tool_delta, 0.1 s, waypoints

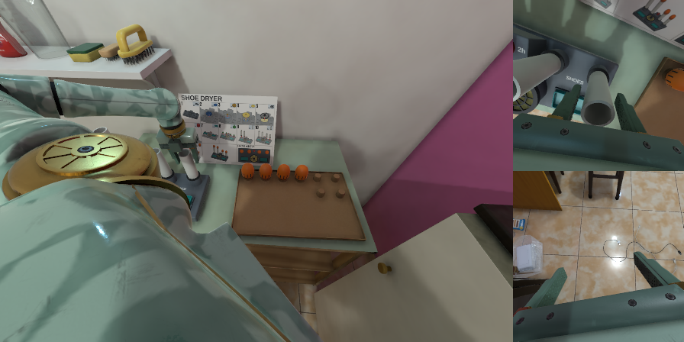R 95 876 -594, -4 81 -59, -97 -16 -16, 110. L -246 448 446, 0 100 0, 100 0 6, 56. Base. Head 50 49. Camera 1392, 0 75 66, 100 0 0

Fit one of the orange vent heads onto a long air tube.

R500500500500500500500 L500500468500500500500 B500500500 E499500
